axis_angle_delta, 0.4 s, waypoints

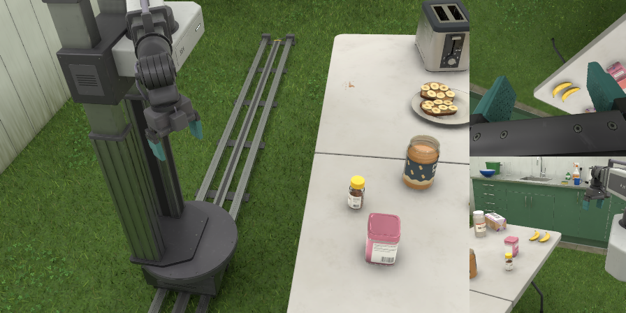R 271 -432 1114, 7 -2 -100, 60 80 3, 94. Camera 669 -1218 1764, -25 73 -63, 97 24 -10

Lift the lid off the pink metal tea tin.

position: 6.8 0.8 0.4; rotation: -0.14 -0.21 0.97 38.7
